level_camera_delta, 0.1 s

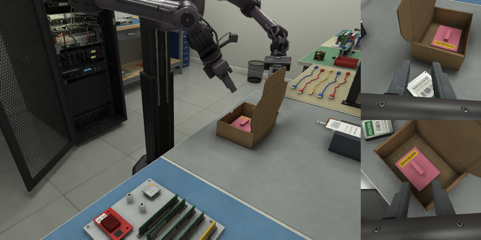R 177 323 795, 56 82 12, 22 -1 -98, 31. L 411 371 999, -29 46 -84, -93 7 36, 30. Base. Camera 520, 0 50 87, 100 0 0

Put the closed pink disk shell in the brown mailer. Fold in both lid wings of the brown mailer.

R507490452498484506500 L507487469519511493500 B500500500
